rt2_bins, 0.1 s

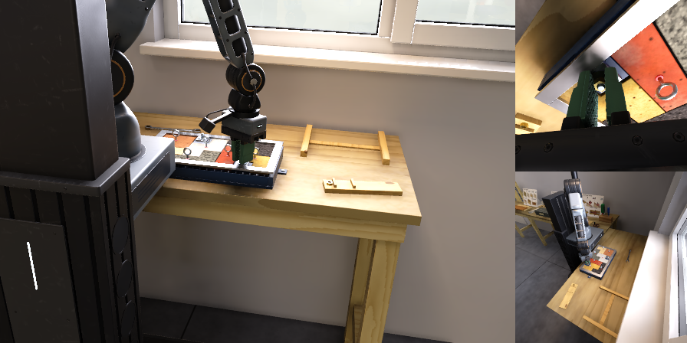R 236 -251 64, 0 0 -100, 54 84 1, 12. Base. Camera -794 -443 497, 90 14 -41, 17 -99 4

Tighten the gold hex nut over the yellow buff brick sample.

0 128 128 128 128 128 128 181 128 128 128
